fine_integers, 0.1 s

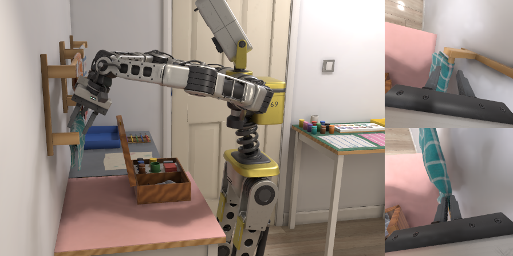R 636 43 385, 46 16 -87, 88 -1 47, 8. L 635 232 384, 47 -2 -88, 88 0 47, 38. Base. Camera 572 1535 716, -22 -94 -25, -98 22 2
63551,4261,38530,19754,20345,6613,793,63502,23206,38386,19503,19310,4645,3831,0,0,0

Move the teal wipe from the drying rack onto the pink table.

63555,4261,38527,19736,20344,6609,26,63952,23226,37587,19527,19315,4630,3831,-16,-10,0
